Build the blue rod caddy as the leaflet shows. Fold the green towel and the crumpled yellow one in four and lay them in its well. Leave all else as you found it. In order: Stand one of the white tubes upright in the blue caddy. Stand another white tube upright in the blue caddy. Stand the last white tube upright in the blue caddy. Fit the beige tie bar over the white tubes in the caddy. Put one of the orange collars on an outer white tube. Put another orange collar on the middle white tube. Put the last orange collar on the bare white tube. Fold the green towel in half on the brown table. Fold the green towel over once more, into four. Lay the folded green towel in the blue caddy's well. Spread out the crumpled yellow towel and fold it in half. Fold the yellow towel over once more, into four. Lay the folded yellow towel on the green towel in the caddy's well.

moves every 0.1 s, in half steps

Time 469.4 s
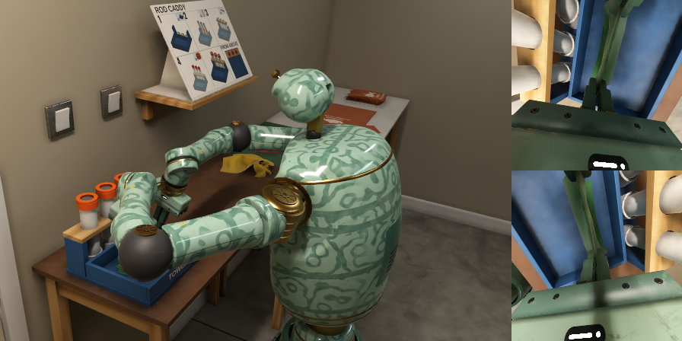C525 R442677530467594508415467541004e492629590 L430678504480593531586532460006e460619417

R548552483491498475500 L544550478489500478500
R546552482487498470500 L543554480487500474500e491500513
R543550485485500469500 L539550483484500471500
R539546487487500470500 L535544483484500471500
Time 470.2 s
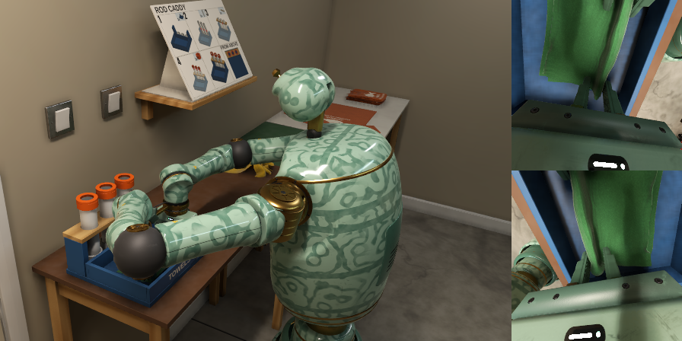C525 R455693524499600494410502543024e494642588 L442693498510598516591498458024e457620421

R503498499
hold
hold
hold
hold
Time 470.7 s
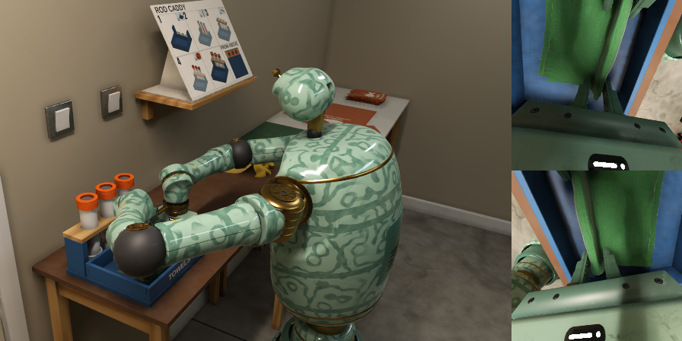C525 R455693524500600494409502542024e494642588 L443693498510598516590497458024e457620422

R504490500 L504490500
R505478498500500500506 L505478498500500500506
R503454499 L504454497
R502430501502500501515 L500430500502500501514
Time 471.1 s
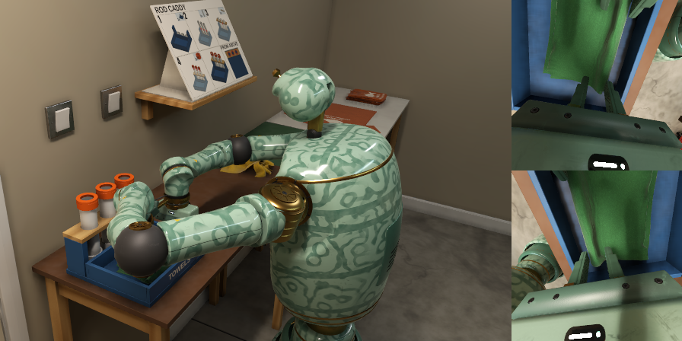C525 R455686524500600494410502543042e494639588 L443686497510598516591498458042e458619421

R503412504503500504500 L499412497503500504500
R505404507503500506507 L499404490503500506506
R515406510505500512500e497444514 L503406481505500512500
R525416513507500513500e499476511 L507414474506500515500e534486466
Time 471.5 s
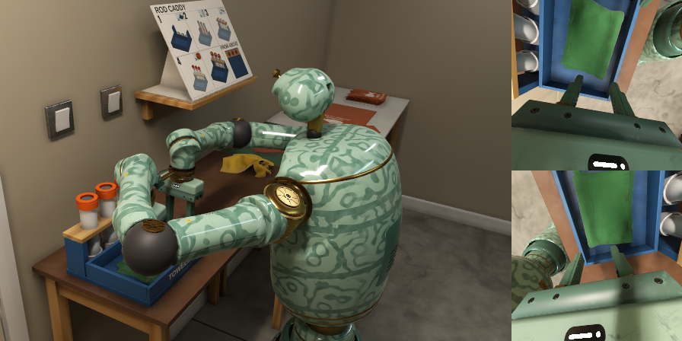C525 R458666526493600497410495542050e493626591 L443666495503598519590505458050e463615416

R524436511506500510500e503458515 L508436477505500512500
R517458507505500507500 L507458483503500506500
R509480505 L505480491501500503500
hold
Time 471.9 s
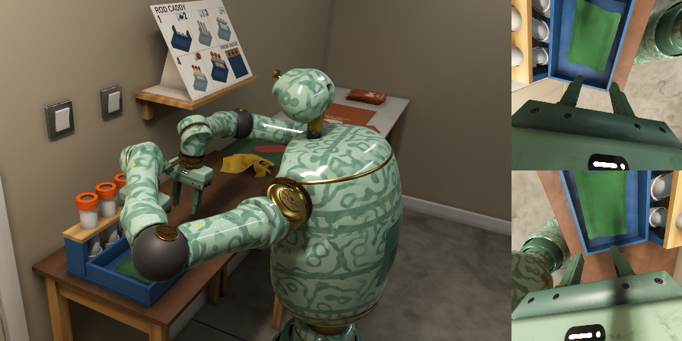C525 R461658527488599500410489542050e493619593 L444658492498598522590511458050e467614411

R500500500500500500500
hold
hold
hold
hold
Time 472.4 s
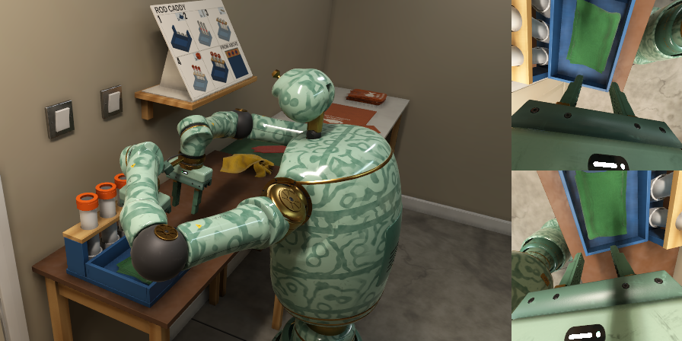C525 R460658527488599500410489542050e493619593 L444658492499598521590511458050e467614411

B500494500
R502498501 B500485500
B501474500
B501465500
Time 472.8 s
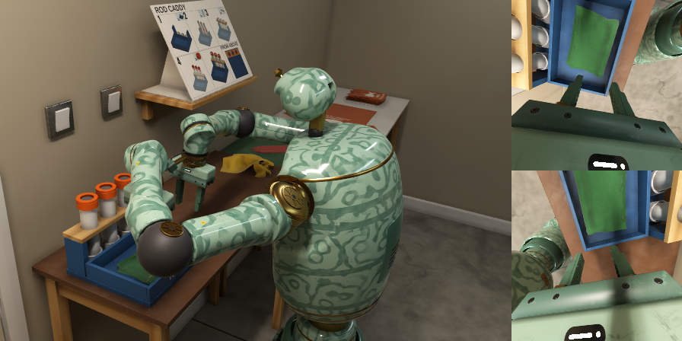C525 R463658532488599500410489542050e496619598 L446659497499598522590511458050e470614417

L501498503 B501456501
B501448501
B501441501
B501437501
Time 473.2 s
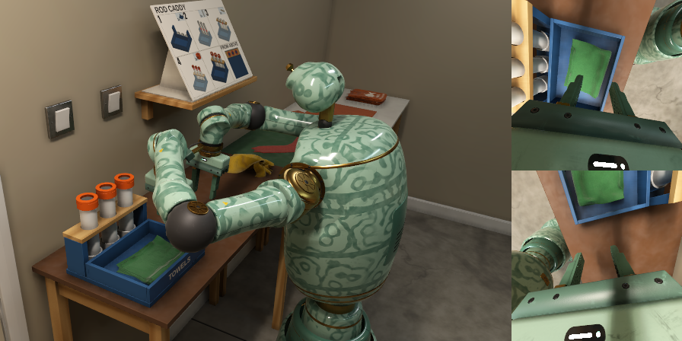C525 R472658552488599500410489542050e504619618 L455659517499598522590511458050e479614437

B501434501
B502433501
B502433501
B501435501
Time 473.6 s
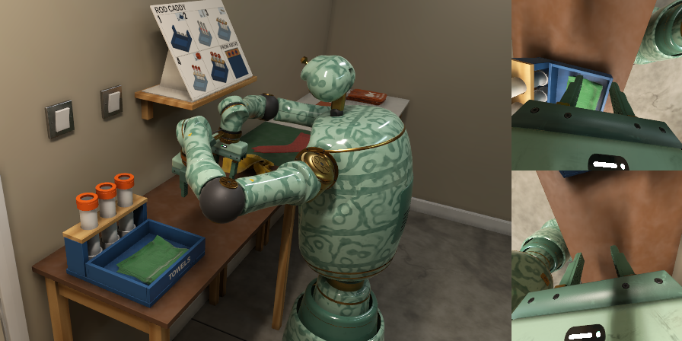C525 R484658579488599499410489542050e516619645 L467658543498598521590511458050e491614463

B501439501
B501446501
R499500497 B501453500
B501461500
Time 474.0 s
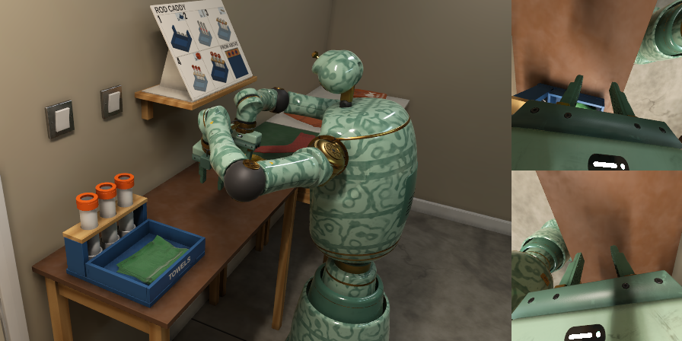C525 R494658601488599499410489541050e526619667 L477658565498598521590511459050e501614485

B501470501
B500480501
B500491500
hold
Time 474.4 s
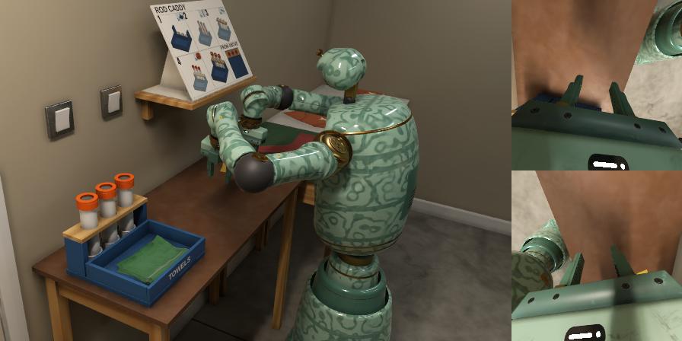C525 R497658609488599499410489541050e529619675 L481658574498598521590511459050e505614493

hold
hold
hold
hold
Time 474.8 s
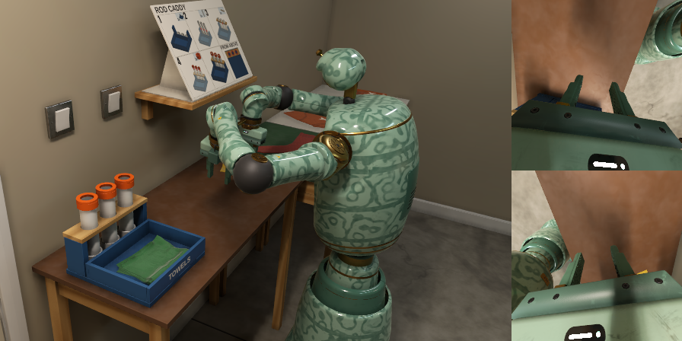C525 R497658609488599499410489541050e529619675 L481658573498598521590511459050e505614493

hold
R504500509500500500497 L497504514503500504497
R510502524 L491510534505498507500
R515504543499500502500 L482520561508496511496
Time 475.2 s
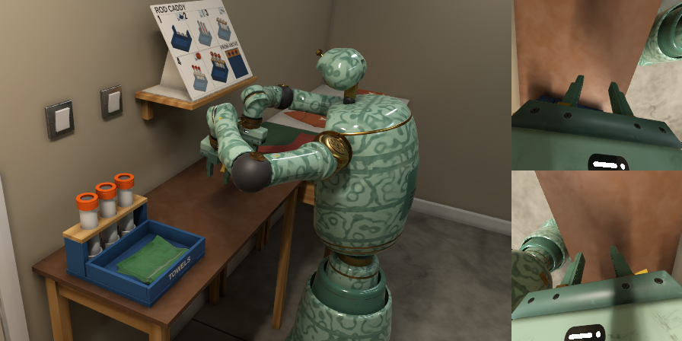C525 R498658611488599499410489541047e530619677 L480660577496597523590513459047e503613495

R520506559498500504496 L474528584510496515496
R524508568 L471532598513496518500
R525510571499500502497 L471532603514496521497
R524508568499500502500 L469532602514496521500
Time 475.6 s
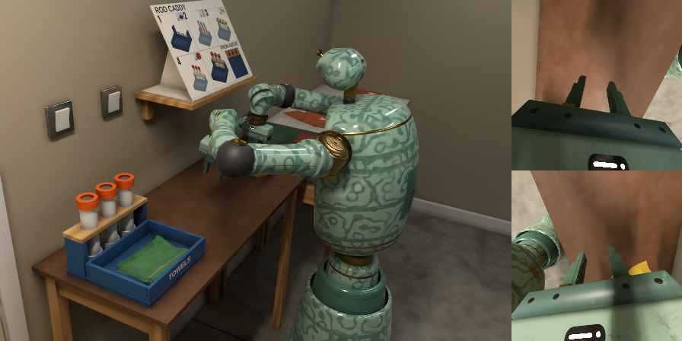C525 R503660625486599498410488541040e534622692 L474667596483594530589528464040e492611508

R526508569499500502496 L469534602514494519496
R526508574499500502500 L476534601514494519500e457504582
R526510578500500504497 L484534601514494517497
R531510585500500504500 L500534596510494510500
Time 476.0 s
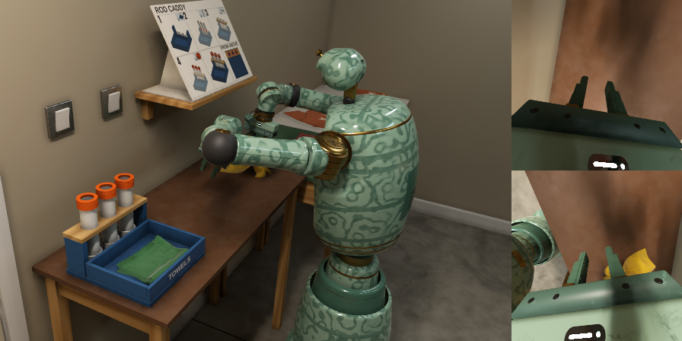C525 R508662641483598497410486541033e543625708 L468675618470588537586542470033e483612526

R534512592498500504496 L519536590510494503496
R534512596 L530538587508494498500
R535512599499500502500 L535538586506494494500
R534512601500500504500 L534536587505494491500
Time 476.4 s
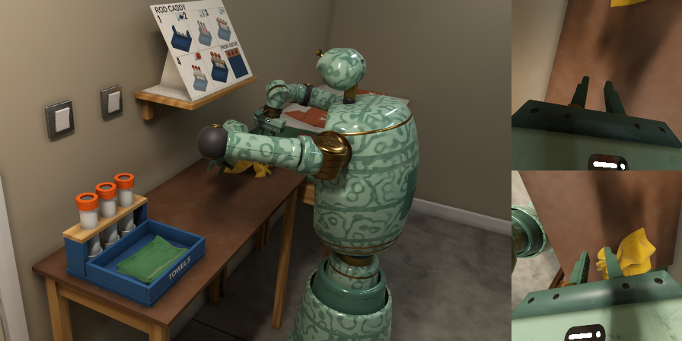C525 R515665662480598495410484542029e561629725 L474683637469586540588542476029e478616546

R535512599500500504500 L531530590502494488500
R534510596498500504500 L519520595497494480500
R532512591498500504500 L509510601492492473500
R531512588498500504500 L504504605491492467500
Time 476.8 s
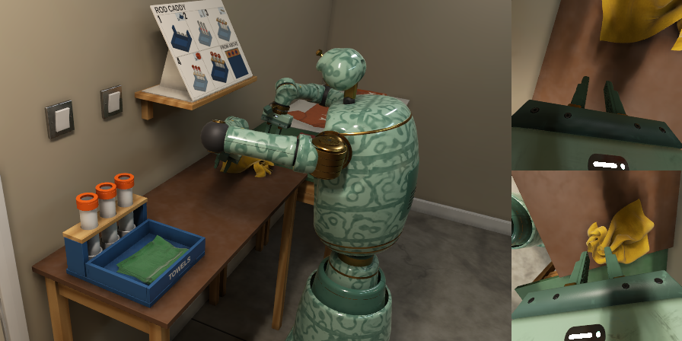C525 R522668683477597494411482542029e584631737 L478688658480591537594529480029e479620568

R530510587498500504500 L501498606491494466500
R528508582 L500496600491494467500
R527508576501500503500 L499496593492494468500
R520506559500500504500 L500498571495496477500
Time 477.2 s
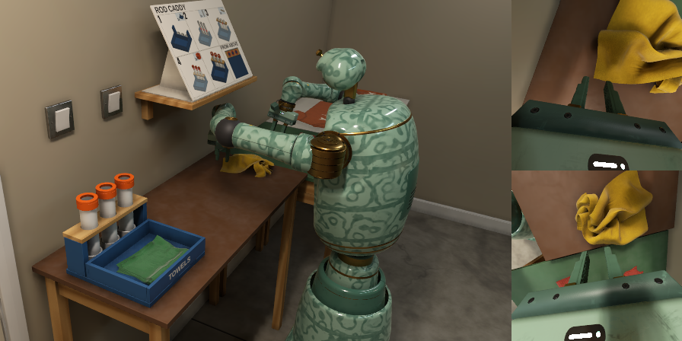C525 R528670701475597493411480541029e604631740 L478688680502596529599503484029e488626593

R516504538 L500498546497496485500
R508502518 L500498521
hold
L500498500500500500500
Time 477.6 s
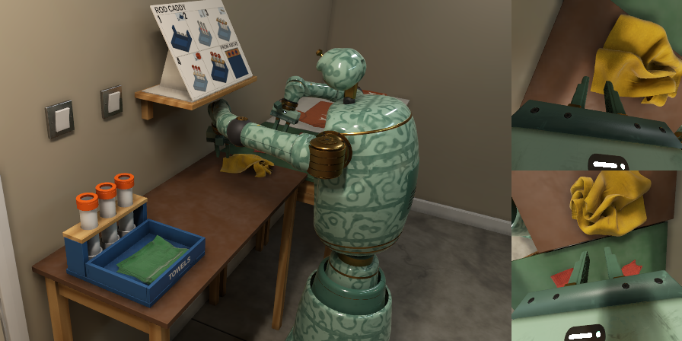C525 R530671707474596493411479542029e610631740 L478688686508596528599496485029e495629602

hold
hold
hold
hold
hold
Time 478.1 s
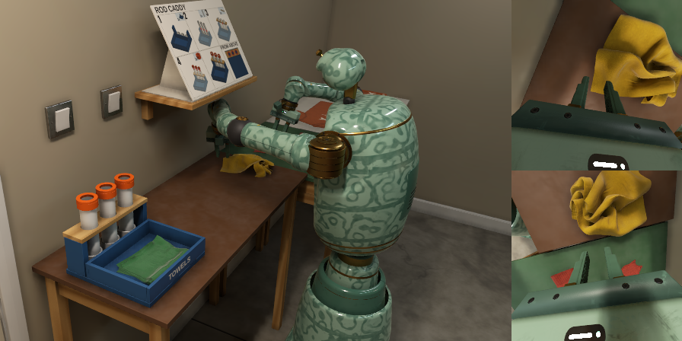C525 R530671707474596493411479542029e609631740 L478688686508596528599495485029e495629602

L502508496
L502520492
L502534488
L503544486
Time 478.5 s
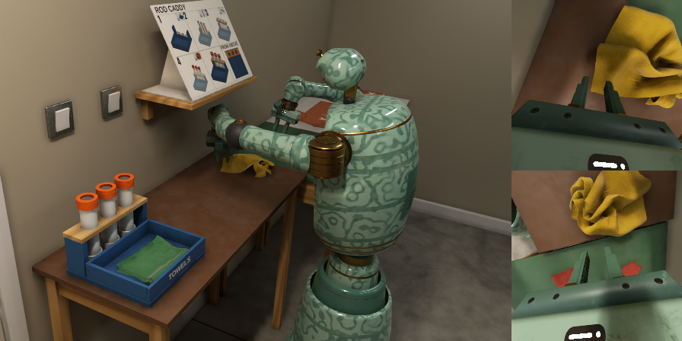C525 R530671707474596493411479542029e609631740 L478694684508596528599495485029e494631600

L502542488
L501534494
L501522498
L501512498
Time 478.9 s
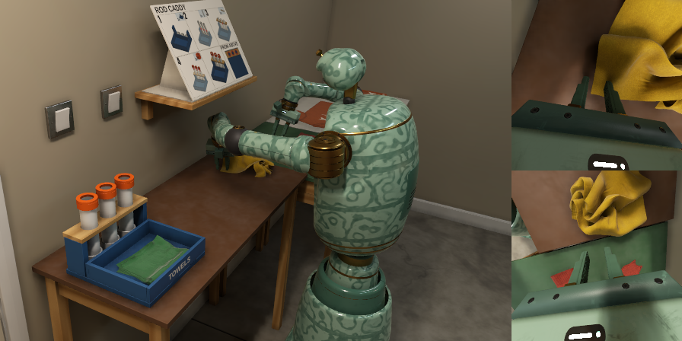C525 R530671707474596493411479542029e609631740 L478700683509596528599495485029e494635599

L501504498
hold
hold
L500506500
L501508498
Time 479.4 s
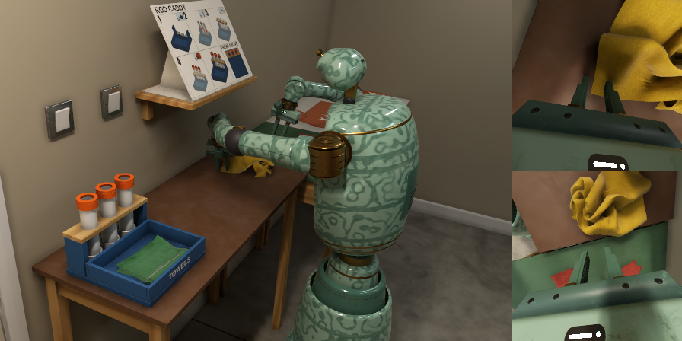C525 R530671707474596493412479542029e609631740 L478700683508596528599495486029e494636599

hold
hold
L503508499500500500492
L505508498500500500485e500496500
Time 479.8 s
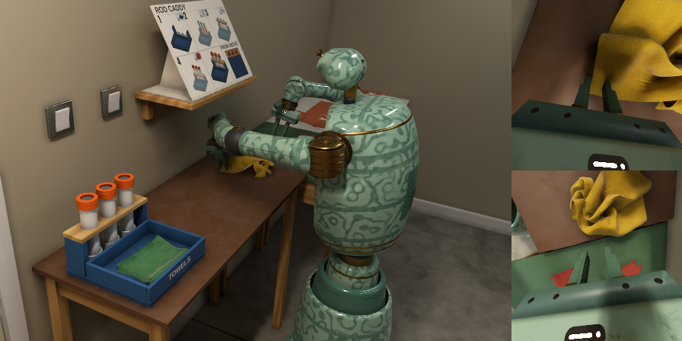C525 R530671707474596493411479542029e609631740 L479700683509595529599495485016e493636599

L505508498
L504510497499502502493
L504510497
L504510497498500499495
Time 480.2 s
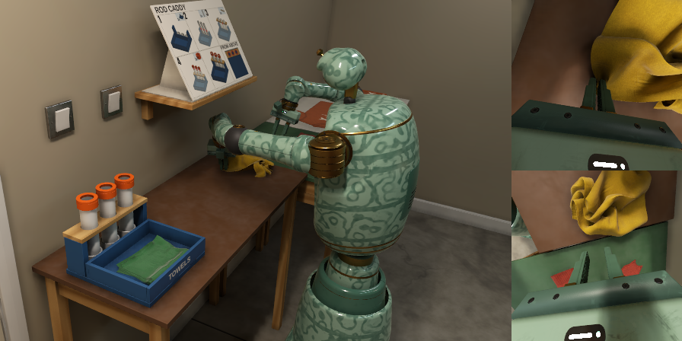C525 R530671707474596493412479542029e610630740 L480700683509595529599496485002e493635599

hold
L504510497
L506510497
L508510498
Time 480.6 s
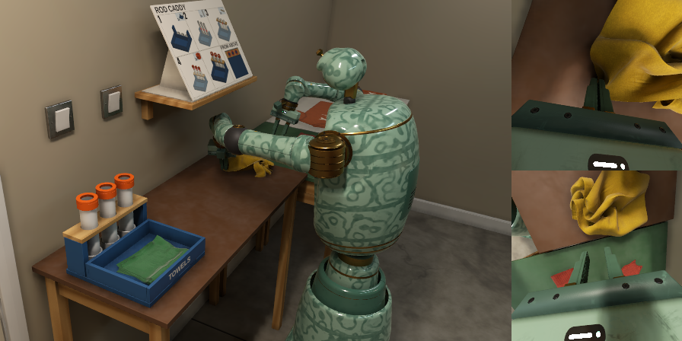C525 R530671707474596493411479542029e609630740 L480700683509595528599495485002e493634598

L506508497
L504504497500500500500
L503494499
L503484499
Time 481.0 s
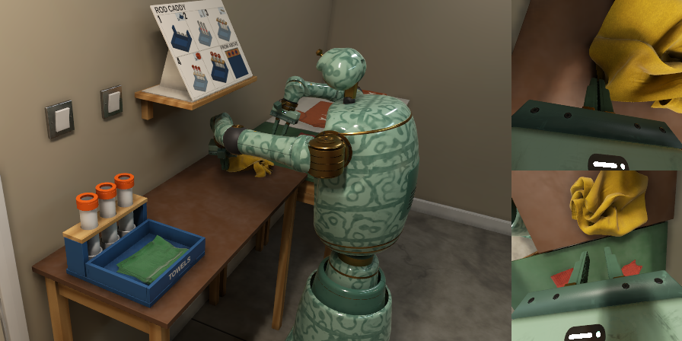C525 R530671707474596493411479542029e609630740 L481700683509596528599495485002e493634598

L501470498
L501464498
L500476500
L500492500
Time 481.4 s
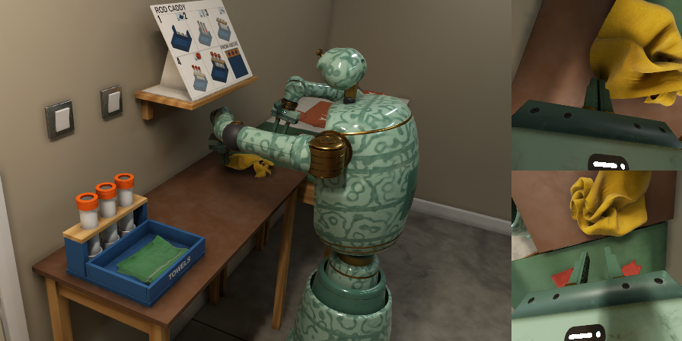C525 R530671707474596493412479542029e610630740 L481694683509596528599495485002e492631597

hold
hold
L501494489501500503500
L501490478500500504500
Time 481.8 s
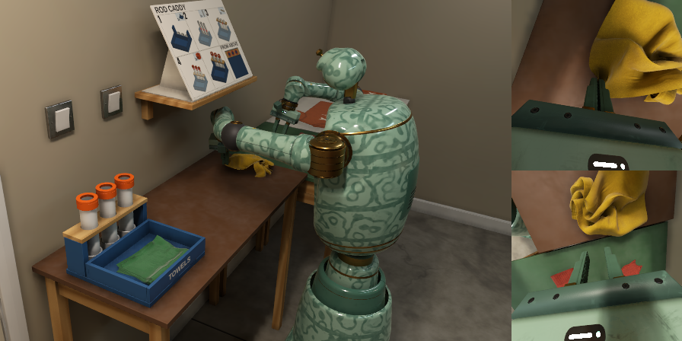C525 R530671707474596493411479542029e610630740 L481693681507596528599497485002e491630596

L500482459501500507500
L503476445500500512500
L504472434502500513500e464456432
L504474431500500512500
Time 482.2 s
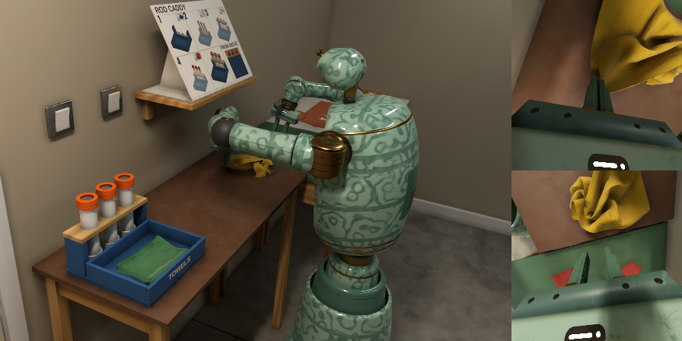C525 R530671707474596493411479542029e610630740 L481688669499595530599506485002e484624584

L501480428498500508500
L500486425497500505500
L500490425
L500490425496500503500
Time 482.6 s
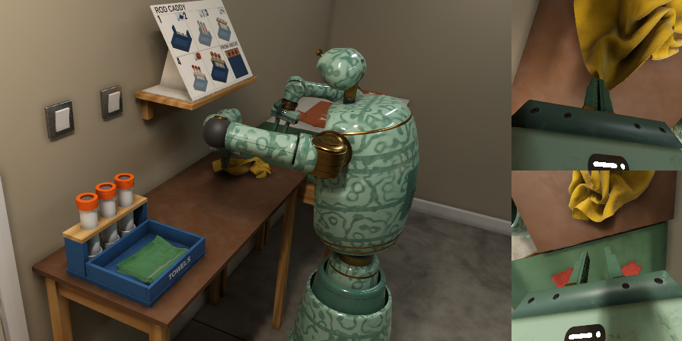C525 R530671707474596493411479542029e610630740 L481686654496596529598509485002e479618569

L503494424496502503500
L501496423496502503500
L501502423
L500508425497500501500
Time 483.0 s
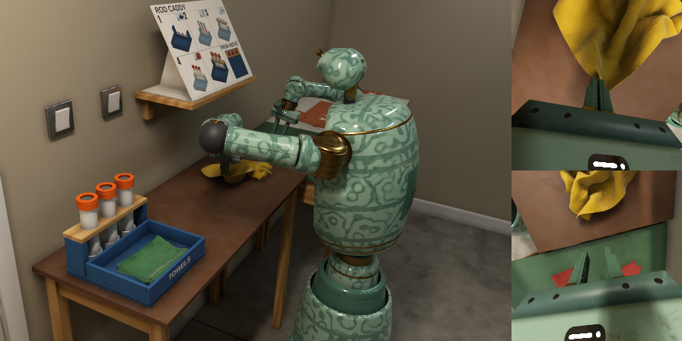C525 R530671707474596493411479542029e610630740 L482685637494596528598510484002e478616554

L501514428497500501500
L501518428496500500500
L500518429
L502516435
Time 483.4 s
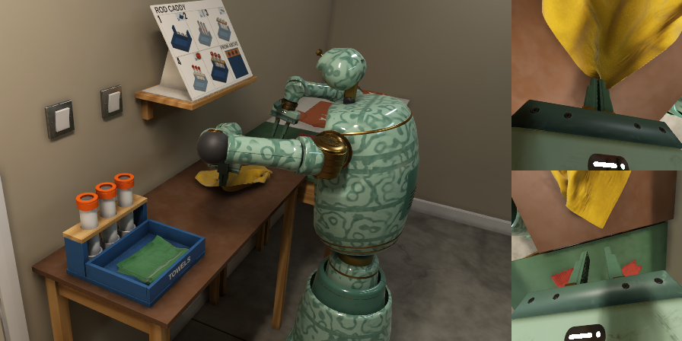C525 R530671707474596493411479542029e610630740 L482689622494596526598510484002e479618539

L502512451e509500459
L501510469497500501500e505496478
L501504487
hold
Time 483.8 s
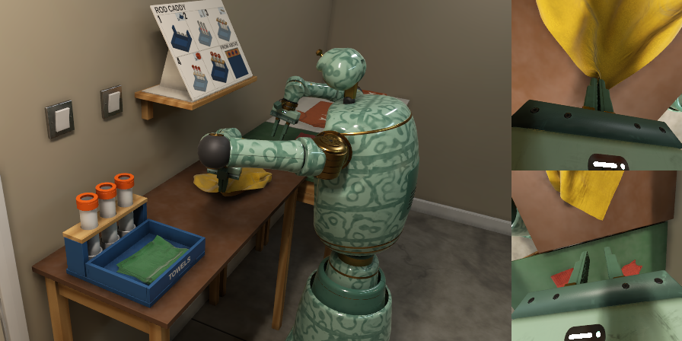C525 R530671707474596493411479542029e610630740 L482691616494597525598510484002e480618533

hold
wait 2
R491506491502496501500 L504498497500498500500
R479514477503488499500 L510500494
R461524458504480500500 L516500491499496497500
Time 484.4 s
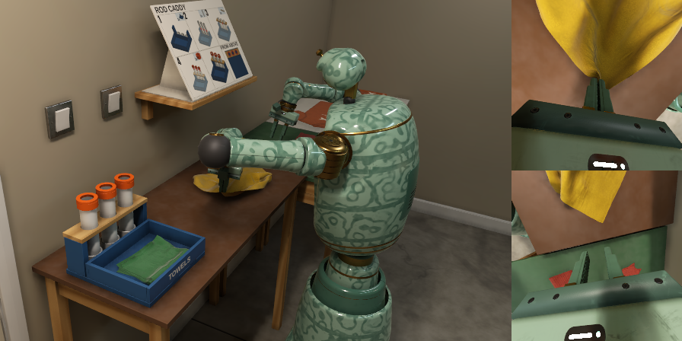C525 R528673704474596493410479538029e606632740 L483691616494597525598510485002e480618532

R447532443508472502500 L522500489499492497500
R440538435509468500500 L525500488499492497500
R436538430509466500500 L527502488499492497500
R434534429508466498500 L528502486496492498500
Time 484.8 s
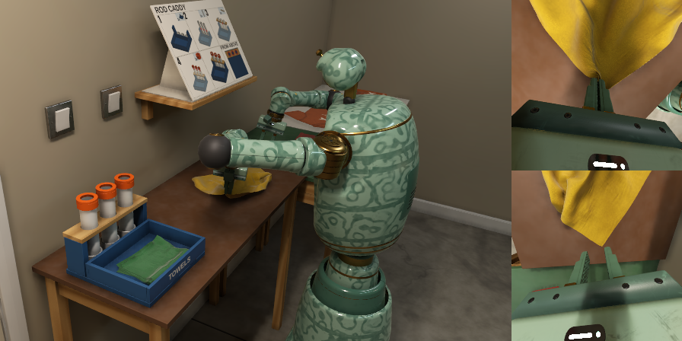C525 R515680691476597493404477515029e587637737 L488691613494597524599508490002e480617531

R432528428509464496500 L528502486496492498500
R433522427507464495500 L528502486499492497500
R434516425507464492500 L529500484499492497500
R434512425506462489500 L529500484497490496500
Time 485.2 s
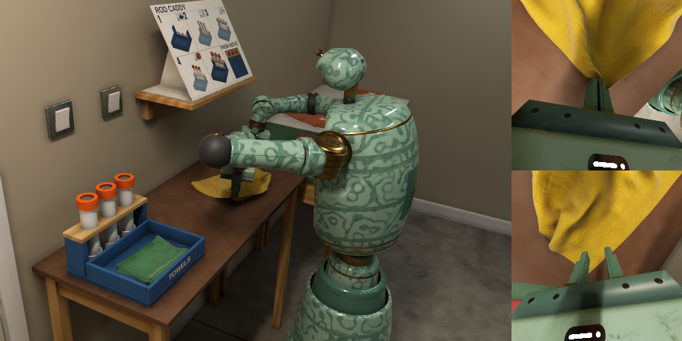C525 R501686675484598493402483487029e564638726 L494691610495597522600506496002e481617531

R431508426504462489500 L530500487497490496500
R431504426501462485500 L530502487499492497500
R432500424501462482500 L531502485499492497500
R436496426501464482500 L529502484497492496500
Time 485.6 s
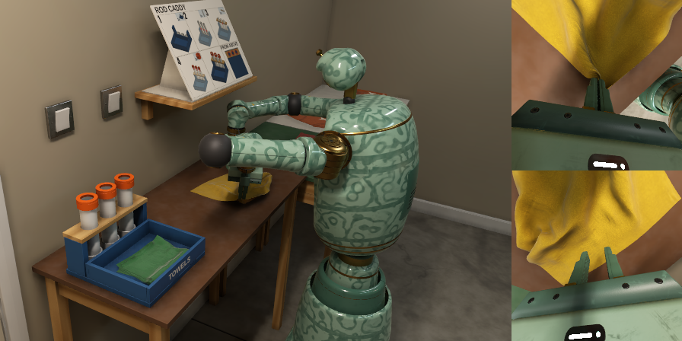C525 R486688659498600493409495459029e543634708 L500692607495598520600504503002e481616531

R442496432500468484500 L527500488499492497500
R456496451500476488500 L521500491498494499500
R470496468499484493500 L513500493498496499500
R485498485499492497500 L508498498
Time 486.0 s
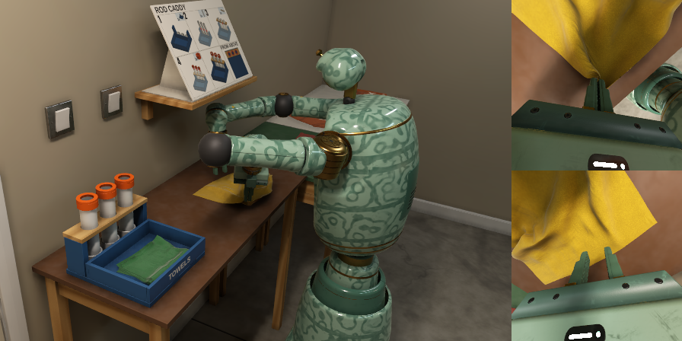C525 R476687648510599494418505443029e533630688 L505692605496598519600503508002e481616531

R496498495
R500498500499500502500
hold
L500500500
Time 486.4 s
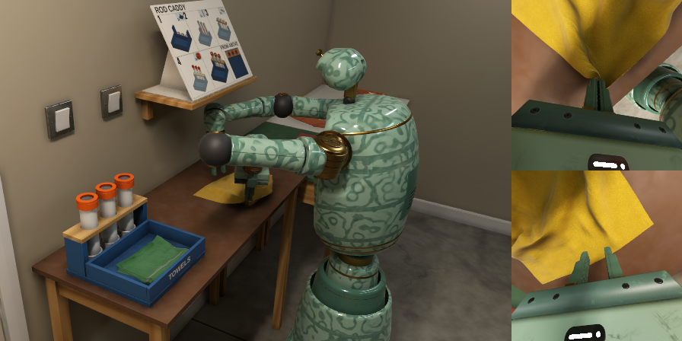C525 R475687647510599494419504442029e532630687 L505692605496598519600503508002e481616531

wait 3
L502498501
L503498504 B500502500
L502500508 B499504500
L503500511 B499506500
